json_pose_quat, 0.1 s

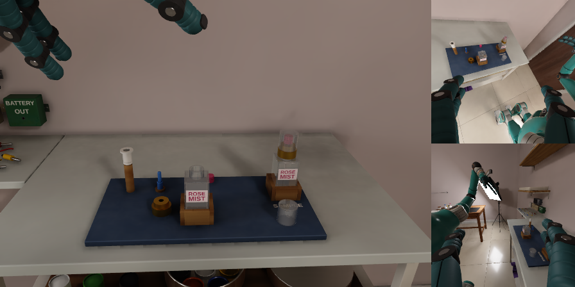R 451 -87 324, -14 99 -7, 99 14 3, 126, tips 0 -75 146, 12 74 147, -12 74 147. L 306 357 387, 57 -38 -73, -25 -92 29, 126, tips 0 75 145, 12 -74 147, -12 -74 147. Base. Camera 24 231 430, 90 12 -42, 14 -99 2
{"right": {"position": [0.451, -0.087, 0.324], "rotation": [0.510, -0.471, -0.558, -0.455], "gripper": 0.126, "thumb": [0.000, -0.075, 0.146], "index": [0.012, 0.074, 0.147], "middle": [-0.012, 0.074, 0.147]}, "left": {"position": [0.306, 0.357, 0.387], "rotation": [0.181, 0.927, -0.074, 0.320], "gripper": 0.126, "thumb": [0.000, 0.075, 0.145], "index": [0.012, -0.074, 0.147], "middle": [-0.012, -0.074, 0.147]}, "base": [0.000, 0.000, 0.000]}

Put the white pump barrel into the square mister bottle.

{"right": {"position": [0.456, -0.084, 0.322], "rotation": [0.511, -0.473, -0.558, -0.453]}, "left": {"position": [0.311, 0.360, 0.384], "rotation": [0.182, 0.928, -0.073, 0.318]}, "base": [0.034, 0.017, 0.000]}
